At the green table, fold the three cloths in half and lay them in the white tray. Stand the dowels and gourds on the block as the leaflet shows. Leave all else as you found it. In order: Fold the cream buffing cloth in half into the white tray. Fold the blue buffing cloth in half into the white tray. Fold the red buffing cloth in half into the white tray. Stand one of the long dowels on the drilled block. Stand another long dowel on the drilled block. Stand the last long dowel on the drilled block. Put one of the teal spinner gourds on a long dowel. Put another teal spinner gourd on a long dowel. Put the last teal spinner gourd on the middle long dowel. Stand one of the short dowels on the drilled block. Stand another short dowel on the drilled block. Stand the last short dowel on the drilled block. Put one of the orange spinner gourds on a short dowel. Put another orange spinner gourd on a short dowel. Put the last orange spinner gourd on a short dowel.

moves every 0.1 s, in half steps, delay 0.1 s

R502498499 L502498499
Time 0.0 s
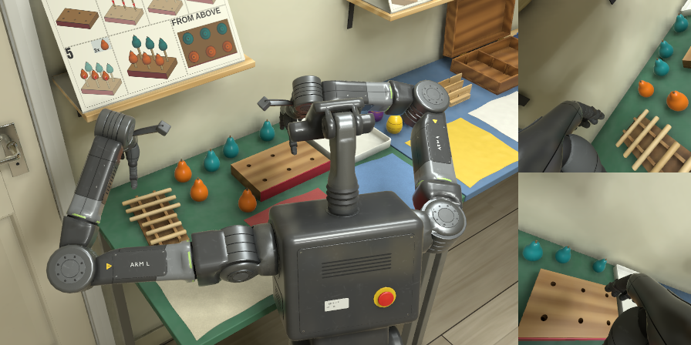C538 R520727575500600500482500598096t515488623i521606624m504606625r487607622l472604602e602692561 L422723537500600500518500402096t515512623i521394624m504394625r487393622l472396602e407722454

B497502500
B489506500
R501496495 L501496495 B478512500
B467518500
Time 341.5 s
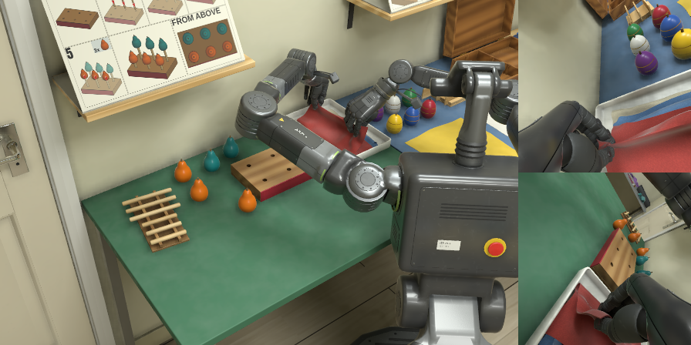C538 R573752618483595525418500443000t516542625i521553626m504549627r488548622l472548610e670709589 L546750653496600502446499416000t515460623i522447626m504449625r487453622l473451609e498701564

R518522503 L519526510501486502500e513502518
R514518501 L516522507500488500500
R511510498 L512514505502492499500
hold
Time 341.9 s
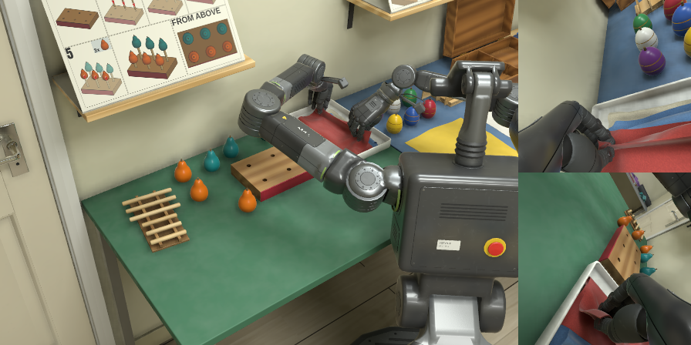C538 R577756619483595525418500443000t516542625i521553626m504549627r488548622l472548610e672711590 L550756655495600502454499411000t515460623i522447626m504449625r487453622l473451609e500701566

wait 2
Rl500501500
R502498496t500513494i499494497m500498497r499504501l499505500 L499498498t502490496i499507497m500499499r500495501l499495500
R501498495t499497498i500505499m500511500r499514501l499513501 L499500498t501504500i499493500m500490500r500486501l498488501
R499498494t499486499i500513499m500516499r500517500l499519500 Lt500513501i499486500m500487500r500483500l498482500
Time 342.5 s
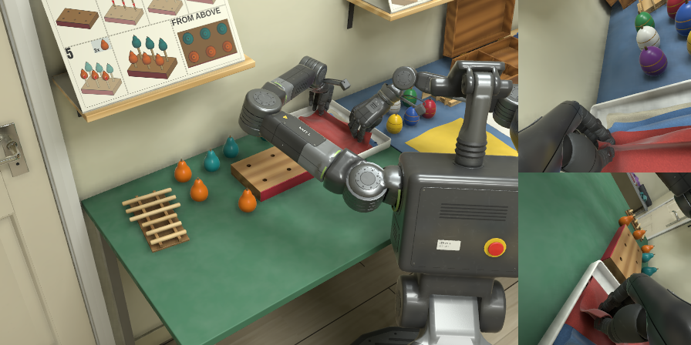C538 R577757619483595525418500443000t516542625i521553626m504550627r488549622l472550610e673712590 L551757656496600502455500411000t515460623i522447626m504449625r487452622l473451609e500702567

R500498496t500483500i500516500m501513499r501512499l500513500 L499500498t500516502i499483500m500485501r501488499l500485500
R500498496500500500500i500511500m501510499r501508499l499509499 Li500489499m500489501r500491499l501492499
Rt500494501i500504500m500504500r500505500l501504499 L500498496t500505500i500497499m500495500l502495499
R500498496m500502500 Lt500501500
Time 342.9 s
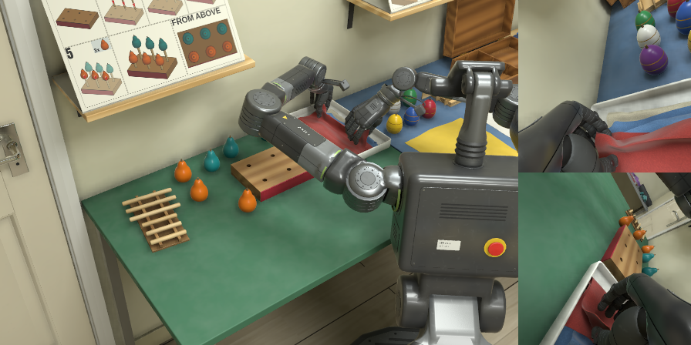C538 R577757618483595525418500443025t515527624i521568626m504566625r488565622l471567610e673712590 L551757656496600502455500411026t515473624i521431626m504433625r488435621l472433610e500702567

Ri500499500 L501498497m500501500
Li500501500
R502498499
hold
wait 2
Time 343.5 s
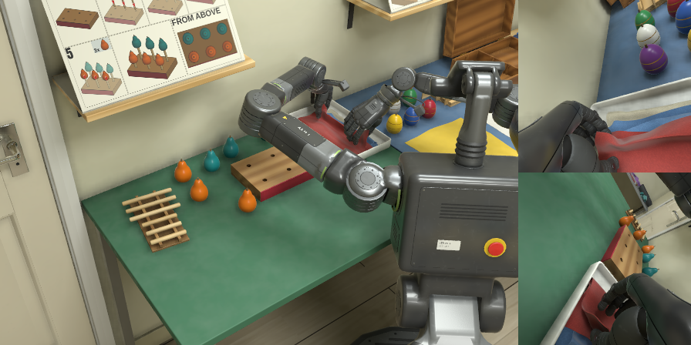C538 R576758618483595524418500443027t515526625i521567626m504568625r488568622l473569609e673712590 L550758656496600502455500411027t515474624i521433625m504432625r487432621l473430609e500702567

R505492501 L507492500
R512488505 L514486504
R518480511 L518480508
R520476511499500498500 L521476509
R520472511 L522472510
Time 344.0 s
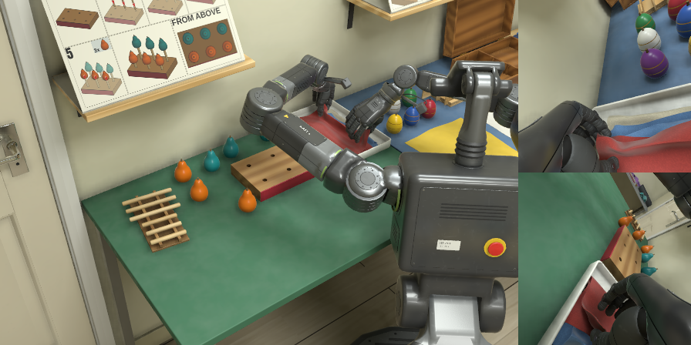C538 R578756620483595524418500443027t515526625i521567626m504568625r488568622l473569609e674712590 L552756657496600502455500411027t515474624i521433625m504432625r487432621l473430609e502701568

R519470510e503484498 L519470510
R516468507 L517468509
R512468505 L514466504
R508464498 L509464499
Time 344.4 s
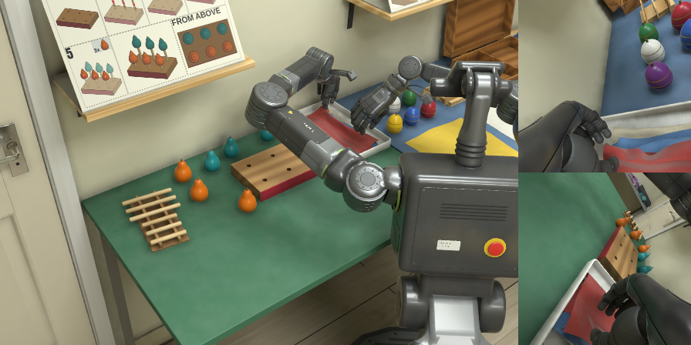C538 R582750622484596524418500443027t515526625i521567626m504568625r488568622l473569609e675709589 L556751659496600502455500411027t515474624i521433625m504432625r487432621l473430609e505699571

R505464493 L505464493
R504466486 L503464489
R503468485 L502466487
R501474486 L500472488
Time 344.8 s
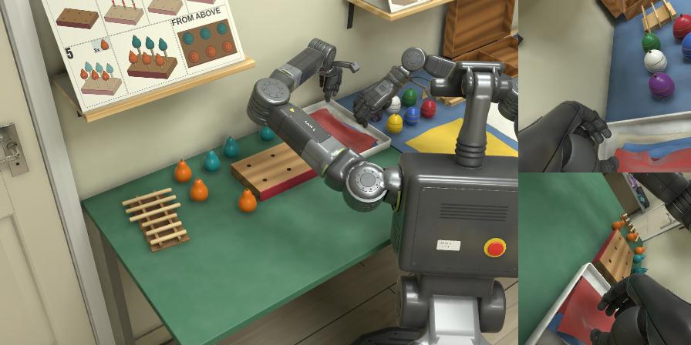C538 R583743621484596524418500443027t515526625i521567626m504568625r488568622l473569609e675705589 L557744659496600502455500411027t515474624i521433625m504432625r487432621l473430609e506696570

R501482490 L501480490
R503490494 L500490493
hold
hold
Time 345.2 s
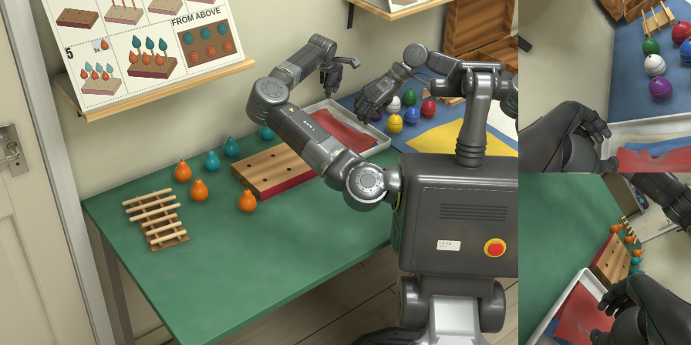C538 R583740620484596524418500443027t515526625i521567626m504568625r488568622l473569609e676704588 L557740657496600502455500411027t515474624i521433625m504432625r487432621l473430609e505694569

R501498497
hold
L498496489500498500500
L493494476500496500500
L485492458500494500500
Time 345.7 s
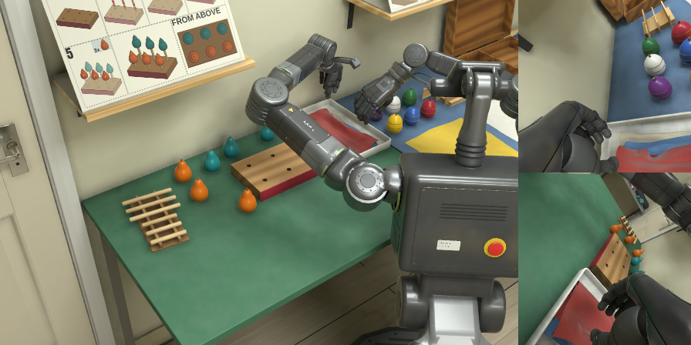C538 R583740620484596524418500443027t515526625i521567626m504568625r488568622l473569609e676704588 L556740656496600502456500410027t515474624i521433625m504432625r487432621l473430609e505694568

L479490443499492498500
L474490434498490497500
L473490433498488497500
L471492434498490497500
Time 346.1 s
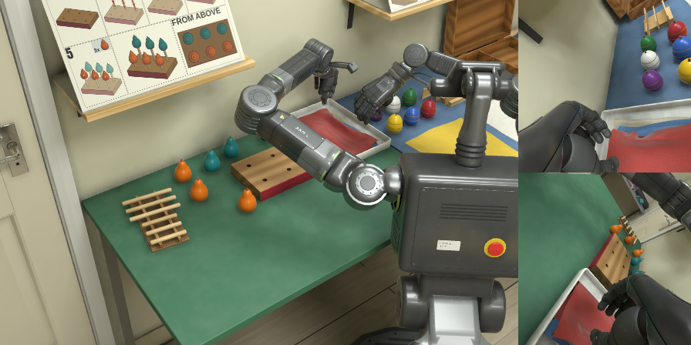C538 R583740619484596524418500443027t515526625i521567626m504568625r488568622l473569609e676704588 L552738644497600501462500408027t515474624i521433625m504432625r487432621l473430609e498695560

L470492436499490498500
L469492435499490498500
L468492436499490498500
L466494437499490498500
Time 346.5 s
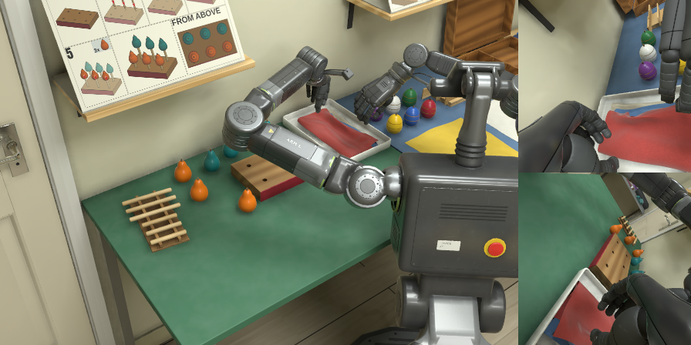C538 R583740620484596524418500443027t515526625i521567626m504568625r488568622l473569609e676704588 L545737631499600501469501405027t515474624i521433625m504432625r487432621l473430609e490700548

L466494437497490499500
L466494437498490501500
L464494438498490501500
L462494439500490500500
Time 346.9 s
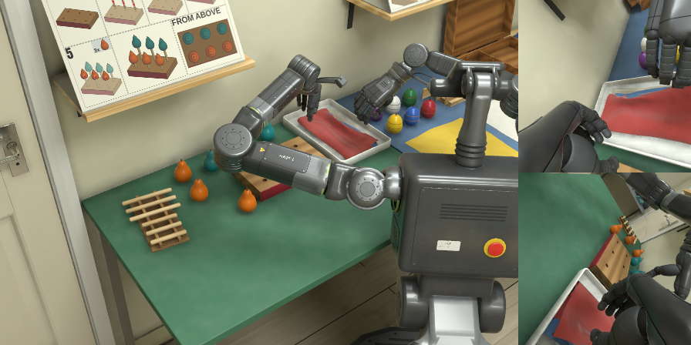C538 R583740619484596524418500443027t515526625i521567626m504568625r488568622l473569609e676704588 L538737619500600501476501403027t515474624i521433625m504432625r487432621l473430609e484708537

L461494440500490500500
L465494447498490501500
L474496459498492501500
L485496474
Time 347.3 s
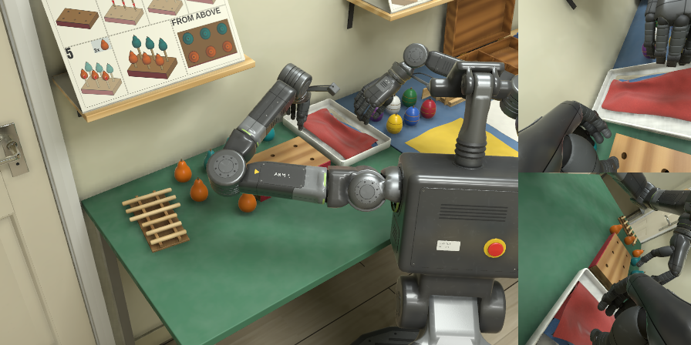C538 R583740619484596524418500443027t515526625i521567626m504568625r488568622l473569609e676704588 L530736607500600501483501401027t515474624i521433625m504432625r487432621l473430609e481720528

hold
hold
hold
B497503503
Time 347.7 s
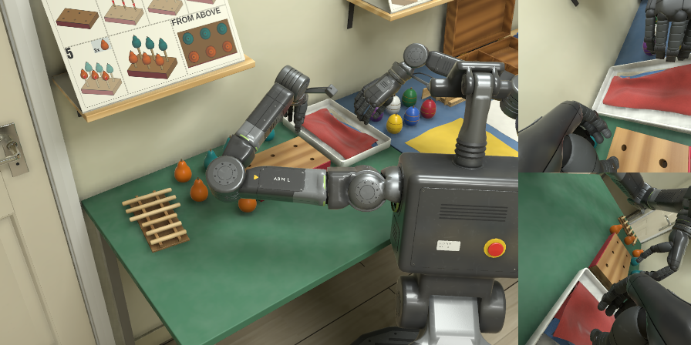C538 R583740620484596524418500443027t515526625i521567626m504568625r488568622l473569609e676704588 L528736605500600501484501401027t515474624i521433625m504432625r487432621l473430609e481723526

B487510510
B474520519
B465526526
B463528529
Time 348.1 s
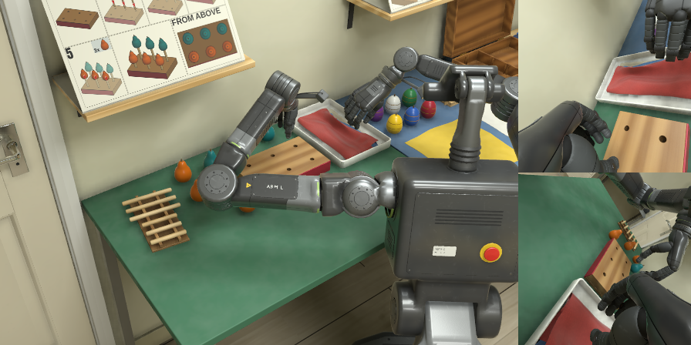C538 R572740611482596523420500440027t515526625i521567626m504568625r488568622l473569609e668704585 L518736595499600500488500401027t515474624i521433625m504432625r487432621l473430609e475723516

B467525526
B479517516
B492507506
hold
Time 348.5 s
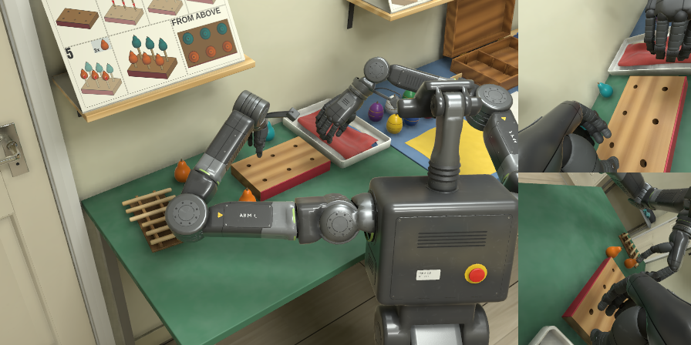C538 R552739595482596523424501435027t515526625i521567626m504568625r488568622l473569609e650704575 L500736575500600501494501400027t515474624i521433625m504432625r487432621l473430609e462722493

hold
hold
hold
hold
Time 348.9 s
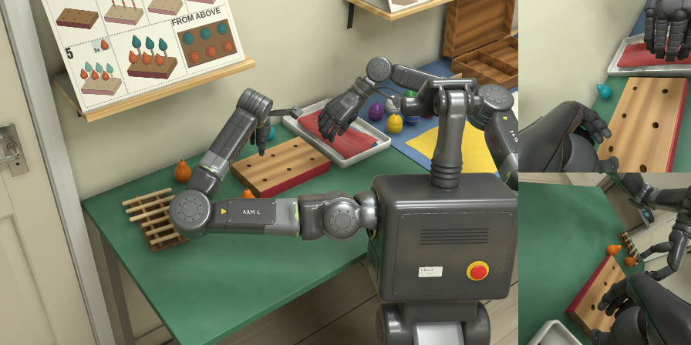C538 R554740597481596522424500435027t515526625i521567626m504568625r488568622l473569609e650704576 L501736577500600500494500400027t515474624i521433625m504432625r487432621l473430609e462722494

hold
hold
R502498499
Lt500504501i500493502m500497501r500501500
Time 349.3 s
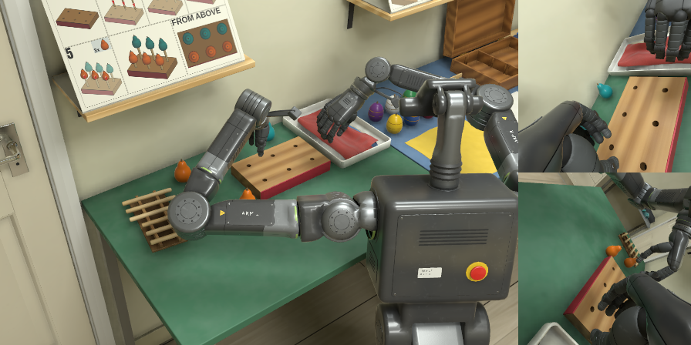C538 R554740597481596522424500435027t515526625i521567626m504568625r488568622l473569609e649704575 L501736577500600500494500400027t515474624i521433625m504432625r487432621l473430609e462723493

Lt500516502i501483502m501487502r501514492l501507499
L501496497t500529501i502470501m501473502r502527472l505524487
Lt500532498i502472498m502470500r503525456l507531467
Lt500524496i502481497m502474498r501512458l505522457
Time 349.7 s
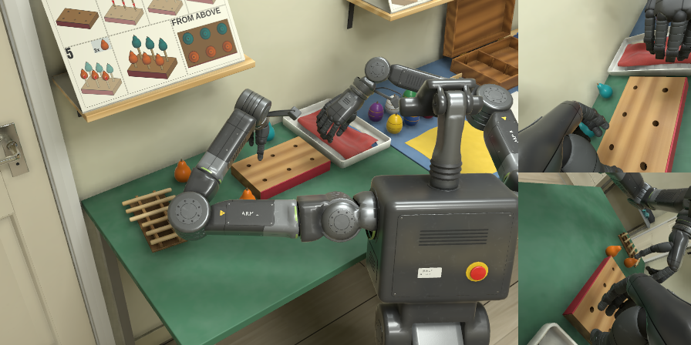C538 R553740597481596522424500435027t515526625i521567626m504568625r488568622l473569609e649704575 L501736577500600500494500400068t515495627i522409628m505414628r489454604l476447602e462723493

Lt500512497i501490497r500502473l501507468
Li501493498r500500488l500500482
Lr500500495
Ll500500496
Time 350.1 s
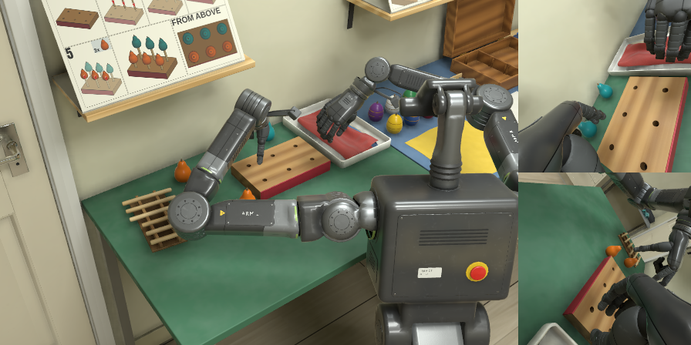C538 R553740597481596522424500435027t515526625i521567626m504568625r488568622l473569609e649704575 L501736577500600500494500400096t515512623i524395625m506394625r490460568l479461562e462723493

R503498498 L500498496t500497501i500504501m500503500
R509496499499504503500 L490496490501498497500t500492501i500510501m500509500
R514496501496508505500 L477496483501494495500t500489501i500512501m500512500
R519496505492512507500 L463494473500490493500t500488501i500511500m500512500
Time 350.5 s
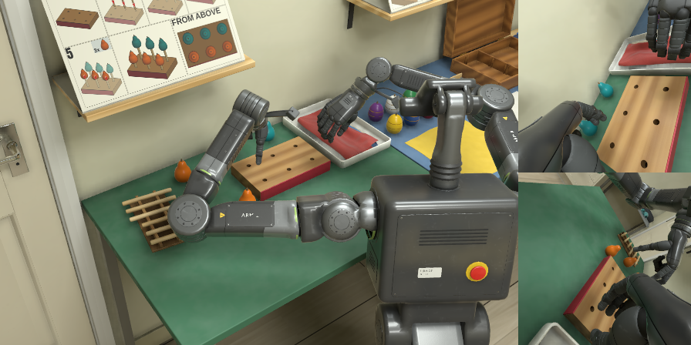C538 R554740597481596522423499436027t515526625i521567626m504568625r488568622l473569609e650704575 L499736576501600501495501400091t515507624i524402626m506400625r490460566l478461560e462724492

R522496506491512508500 L453494467500488493500t500488500i500511500m500512500
R525496507492514509500 L451494466499488491500t500488500i500511500m500512500
R524496505492516509500 L449496467499490491500t500489500i500511500m500512500
R524496505492516509500 L449496467500488493500t500489500i500511500m500512500
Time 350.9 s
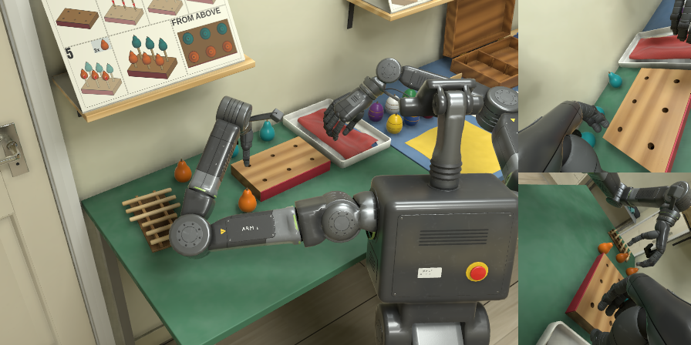C538 R558739598477596518418491444027t515526625i521567626m504568625r488568622l473569609e657706576 L490735570507600501503501400062t515492625i524416626m506415625r490460566l478461560e463733488

R525496507489514509500 L450496464500488493500t500490500i500511500m500512500
R525496507489514509500 L450496464499488491500t500490500i500512500m500512500
R525498507492514509500 L449496467499488491500t500491500i500506500m500507500
R525496507492516509500e536504495 L449498467499488491500t500490500i500506500m500506500
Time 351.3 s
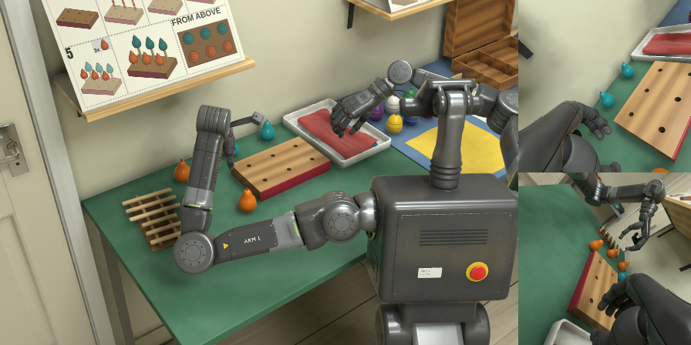C538 R562739600473595514413482454027t515526625i521567626m504568625r488568622l473569609e664709576 L479735563514599503512501401036t515480625i524430626m506430626r490460566l478461560e465742484

R526496506492516509500 L449498467500488493500t500497499i500504499m500503499
R526496506491516508500 L448498465500490493500t501485496i499512497m500510497r500500498l501500498e507518484
R525496507489514509500 L448498465500490493500t500499500i500501500m500501500r501500500l501500500
R525496507490514510500 L449500467502490492500t501487497i499505499m500505498r500500498l501500499
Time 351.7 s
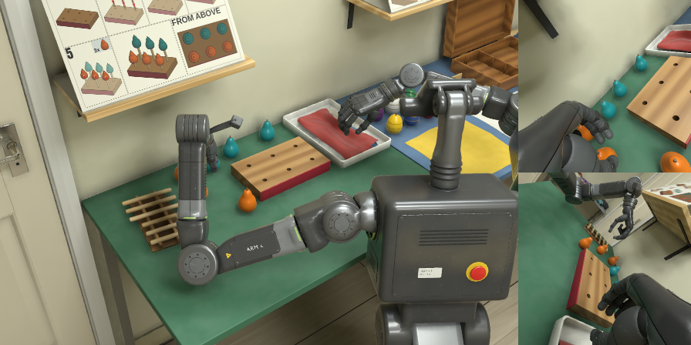C538 R567739601468594511410474466027t515526625i521567626m504568625r488568622l473569609e672710575 L468735556520598504520501402016t515469623i523438624m506437624r490460565l479461559e466747481

R524496505492514509500 L449500467502488492500t500504502i501496502m500497502r500500501l500500501e506510483
R526496506492516509500 L449500467502490492500m500498501e505502476
R525496504492516509500 L449502467502490492500i501496501e505500476
R525498507491516508500 L449504467502490492500e505498476
